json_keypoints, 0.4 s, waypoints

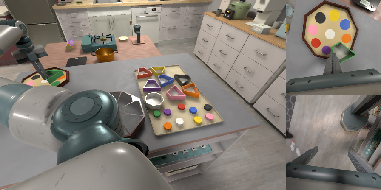R 437 -394 295, 0 0 -100, 0 100 0, 128. L -119 878 86, 0 0 -100, 96 29 0, 2. Base. Head 62 44. Camera 89 74 537, 34 63 -70, 88 -47 0
{"right": {"points": [436.8, -393.6, 414.6, 436.6, -467.6, 294.6, 436.6, -319.6, 294.6]}, "left": {"points": [-118.7, 878.0, 206.2, -108.2, 881.2, 86.2, -129.7, 874.7, 86.2]}, "base": [0.0, 0.0, 0.000], "head": [1.083, 0.770]}

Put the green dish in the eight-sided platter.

{"right": {"points": [436.7, -393.9, 414.5, 436.6, -467.7, 294.4, 436.6, -319.7, 294.6]}, "left": {"points": [-119.8, 878.2, 191.3, -108.9, 881.6, 71.3, -131.1, 874.9, 71.4]}}
